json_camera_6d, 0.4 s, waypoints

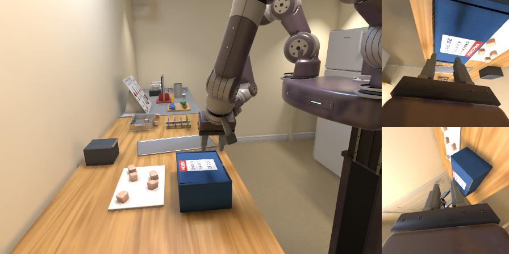R 90 -39 905, -68 54 -50, 45 84 29, 27. L 64 56 714, -5 68 73, -100 2 -9, 43. Base. Camera 423, -4 -96 -29
{"right": {"position": [0.090, -0.039, 0.905], "rotation": [-0.578, 0.022, 0.816, 0.447, 0.844, 0.294], "gripper": 0.027}, "left": {"position": [0.064, 0.056, 0.714], "rotation": [0.076, 0.729, -0.680, -0.996, 0.023, -0.087], "gripper": 0.043}, "base": [0.000, 0.000, 0.000]}

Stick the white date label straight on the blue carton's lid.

{"right": {"position": [0.091, -0.038, 0.904], "rotation": [-0.578, 0.020, 0.816, 0.448, 0.843, 0.297], "gripper": 0.091}, "left": {"position": [0.084, 0.041, 0.612], "rotation": [0.076, 0.729, -0.680, -0.996, 0.023, -0.087], "gripper": 0.094}, "base": [0.000, 0.000, 0.000]}
